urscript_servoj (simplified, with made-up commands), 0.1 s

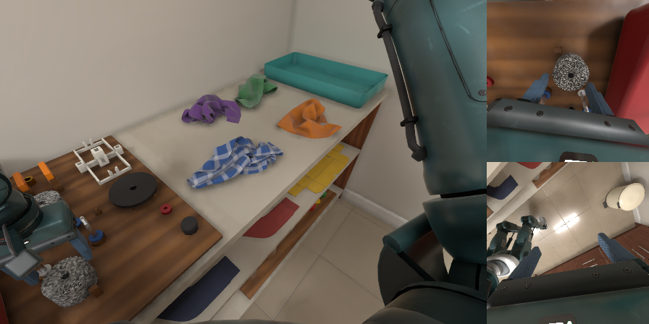R joints 124 11 67 98 54 98 61, 164 -571 1192, 0 0 -100, 0 -100 0, 110. L joints 103 41 -113 112 93 -74 74, 417 164 925, 1 2 -100, -9 100 2, 71. Torso joints 393. Base. Camera 104 -38 1329, 67 -34 -66, -46 -89 0
right: servoj([2.1701, 0.1912, 1.1609, 1.7189, 0.9420, 1.7182, 1.0592])
right: rq_move(0)
left: servoj([1.8030, 0.7229, -1.9706, 1.9595, 1.6268, -1.2918, 1.2835])
left: rq_move(90)
set_torso([0.393])
set_base([0.000, 0.000, 0.0000])

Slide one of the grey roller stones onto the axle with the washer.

left: servoj([1.7964, 0.7517, -1.9730, 1.9850, 1.6226, -1.2810, 1.3582])
left: rq_move(47)
set_base([0.000, 0.000, 0.0002])
